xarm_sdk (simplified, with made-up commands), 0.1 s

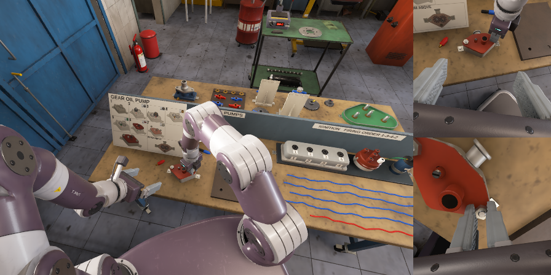R 458 -90 65, 0 0 -100, 47 -88 0, 16. L 358 95 283, 45 -51 -73, -75 -66 -1, 94. Base. Camera 14 -21 910, 58 -18 -79, -30 -95 0
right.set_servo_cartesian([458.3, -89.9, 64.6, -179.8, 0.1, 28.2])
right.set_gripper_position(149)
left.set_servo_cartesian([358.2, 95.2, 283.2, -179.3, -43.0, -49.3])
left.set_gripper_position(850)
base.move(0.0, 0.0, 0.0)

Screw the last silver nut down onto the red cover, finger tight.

right.set_servo_cartesian([457.7, -90.3, 64.7, -179.8, 0.2, 38.6])
right.set_gripper_position(285)
left.set_servo_cartesian([358.0, 95.1, 283.3, -179.2, -43.0, -49.4])
base.move(0.0, 0.2, 0.0)
